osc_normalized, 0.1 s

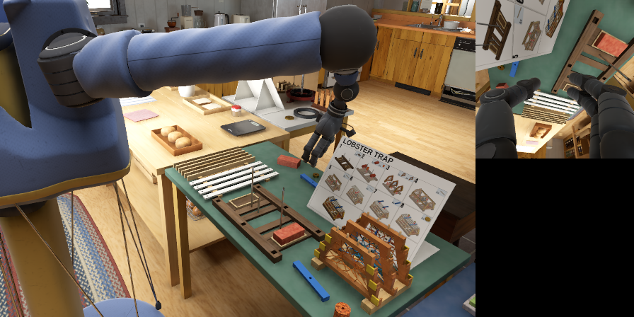R 796 -185 1010, -14 24 -96, -88 -48 1, 51, tips 0 -38 176, 15 35 177, -15 35 178. Camera 96 -1127 1575, 35 82 -45, 92 -39 1

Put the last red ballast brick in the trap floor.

[0.099, 0.132, -0.011, 0.018, 0.015, 0.068, 0.24, 0.000, 0.000, 0.000, 0.000, 0.000, 0.000, 0.000, 0.000, 0.000]
